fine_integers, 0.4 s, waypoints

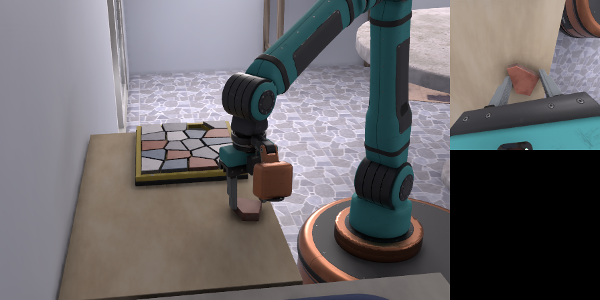R 482 438 828, 0 0 -100, -93 -38 0, 57. Camera 548 1505 1423, -2 -91 -41, -100 2 -1
48225,43755,82767,-26074,17524,16,5738

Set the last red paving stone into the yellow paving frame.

48286,43276,86284,-25790,17993,19,5311
